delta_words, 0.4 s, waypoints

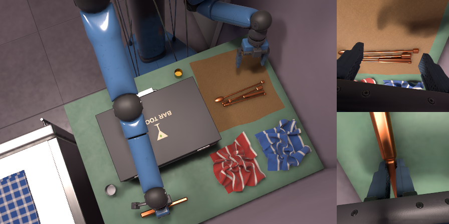R -23 1322 -92, 8 97 -23, -33 24 91, 16. L 347 1245 501, 4 94 -35, 100 0 10, 94. Base. Camera 1339, 0 97 22, 100 0 0

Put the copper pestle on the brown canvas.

R up 25 tipaway 0 close 16 L right 0 ccw 1 B500500500
